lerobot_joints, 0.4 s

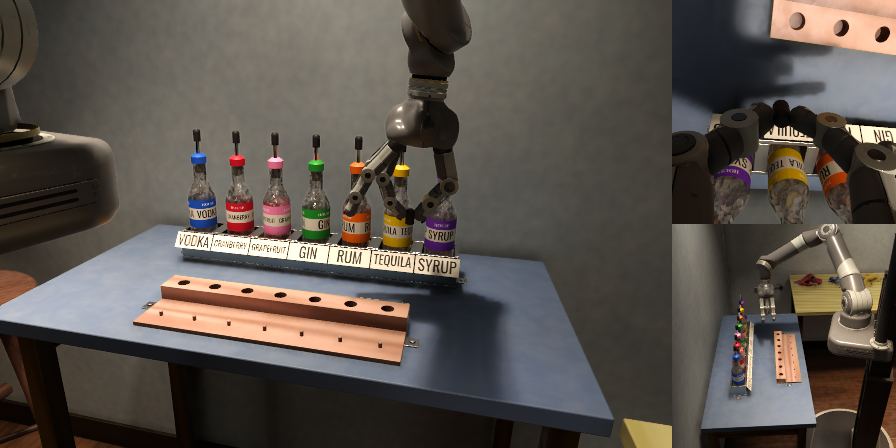R joints 63 52 52 96 -61 68 -127, 566 -245 190, -3 7 -100, -37 92 8, 10, tips 0 -19 175, 30 95 176, 0 14 178, -30 94 176. Torso joints 876. Camera -139 -516 406, 82 48 -31, 51 -86 1
{"j1.pos": 63.5, "j2.pos": 51.9, "j3.pos": 51.8, "j4.pos": 96.3, "j5.pos": -61.4, "j6.pos": 67.9, "j7.pos": -127.3, "grip.pos": 6, "thumb_x.pos": 0.0, "thumb_y.pos": -19.4, "thumb_z.pos": 175.4, "index_x.pos": 30.3, "index_y.pos": 95.2, "index_z.pos": 176.0, "middle_x.pos": 0.0, "middle_y.pos": 13.7, "middle_z.pos": 177.9, "ring_x.pos": -30.3, "ring_y.pos": 94.3, "ring_z.pos": 176.2, "t1.pos": 875.6}

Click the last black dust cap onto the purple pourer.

{"j1.pos": 55.3, "j2.pos": 52.3, "j3.pos": 51.0, "j4.pos": 80.4, "j5.pos": -60.7, "j6.pos": 81.2, "j7.pos": -134.0, "grip.pos": 0, "thumb_x.pos": 0.0, "thumb_y.pos": -12.6, "thumb_z.pos": 173.0, "index_x.pos": 30.3, "index_y.pos": 95.0, "index_z.pos": 176.1, "middle_x.pos": 0.0, "middle_y.pos": 3.2, "middle_z.pos": 173.2, "ring_x.pos": -30.3, "ring_y.pos": 94.1, "ring_z.pos": 176.3, "t1.pos": 876.2}
